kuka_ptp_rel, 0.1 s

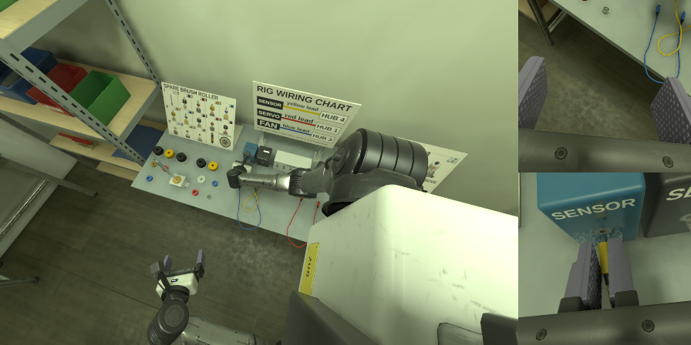R joints 3 15 -8 63 -39 -76 -70, 376 -473 68, 0 -80 -60, -100 0 0, 11. L joints -6 -6 -11 118 34 -81 130, 398 23 314, 35 -71 -62, -89 -45 1, 94. Torso joints 686. Base. Camera 178 -57 962, 12 -39 -91, -96 -29 0

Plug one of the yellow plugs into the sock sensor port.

R: PTP_REL {A1 0.16, A2 0.47, A3 0.23, A4 -0.27, A5 0.33, A6 0.42, A7 -0.25}
R: GRIP(0.0)
L: PTP_REL {A1 0.02, A2 -0.06, A3 -0.06, A4 -0.05, A5 -0.05, A6 0.05, A7 0.01}
